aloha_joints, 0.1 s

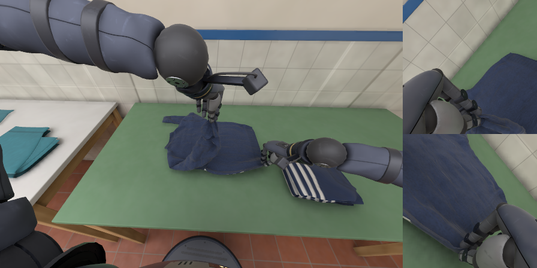R joints 106 68 -120 131 -125 47 -128, 452 -208 59, 0 1 -100, 90 43 1, 0, tips 15 39 125, 20 53 126, 7 52 127, -13 47 122, -27 49 109. L joints 135 28 -105 123 85 -67 83, 440 15 277, 8 -2 -100, -96 26 -9, 0, tips 15 -41 125, 23 -51 126, 5 -51 126, -12 -47 121, -28 -49 110. Torso joints 608. Head 7 46. Camera 130 10 521, 69 8 -72, 12 -99 0
[2.359, 0.491, -1.826, 2.145, 1.489, -1.175, 1.457, 0.00, 0.015, -0.041, 0.125, 0.023, -0.051, 0.126, 0.005, -0.051, 0.126, -0.012, -0.047, 0.121, -0.028, -0.049, 0.110, 1.846, 1.182, -2.090, 2.290, -2.188, 0.828, -2.225, 0.00, 0.015, 0.039, 0.125, 0.020, 0.053, 0.126, 0.007, 0.052, 0.127, -0.013, 0.047, 0.122, -0.027, 0.049, 0.109, 0.608, 0.122, 0.798]

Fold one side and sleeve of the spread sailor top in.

[2.357, 0.490, -1.826, 2.144, 1.488, -1.175, 1.457, 0.00, 0.020, -0.076, 0.107, 0.018, -0.031, 0.116, 0.005, -0.042, 0.121, -0.012, -0.047, 0.121, -0.028, -0.049, 0.110, 1.841, 1.178, -2.090, 2.289, -2.194, 0.827, -2.220, 0.00, 0.019, 0.076, 0.107, 0.019, 0.032, 0.117, 0.005, 0.039, 0.120, -0.013, 0.047, 0.122, -0.027, 0.049, 0.109, 0.608, 0.122, 0.797]
